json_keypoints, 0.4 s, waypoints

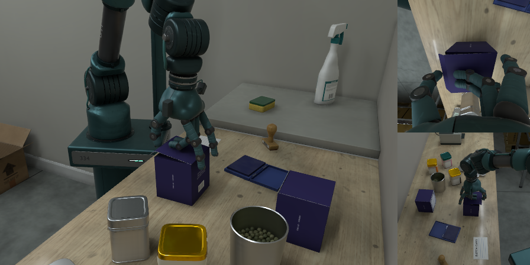R 457 303 116, -3 -6 -100, 39 92 -7, 26, tips 0 -55 144, 35 77 145, 12 -11 129, -12 -11 130, -35 77 145. Camera 1151 380 462, -91 -4 -40, -6 100 2
{"arm": {"points": [460.6, 310.6, 236.1, 447.9, 281.8, 118.1, 465.6, 324.0, 114.8], "thumb": [0.0, -55.0, 144.1], "index": [34.5, 77.3, 145.4], "middle": [11.5, -10.8, 129.5], "ring": [-11.5, -10.9, 129.6], "little": [-34.5, 76.9, 145.4]}}

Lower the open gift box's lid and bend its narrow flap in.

{"arm": {"points": [460.7, 310.6, 233.5, 448.0, 281.9, 115.5, 465.6, 323.9, 112.2], "thumb": [0.0, -54.3, 143.9], "index": [34.5, 77.2, 145.5], "middle": [11.5, -11.1, 129.3], "ring": [-11.5, -10.9, 129.7], "little": [-34.5, 76.8, 145.5]}}
